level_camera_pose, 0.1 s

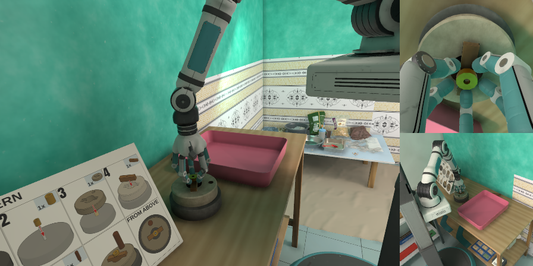R -58 380 646, 0 100 0, -70 0 72, 35, tips 0 -26 147, 25 -8 147, 15 21 146, -15 20 146, -24 -7 146. Base. Camera 489, -3 34 94, 100 10 0
R485595411500600500430500572035t500500500i500500500m500500500r500500500l500500500 B500500500

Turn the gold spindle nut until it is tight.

R485595411500600500406500534035
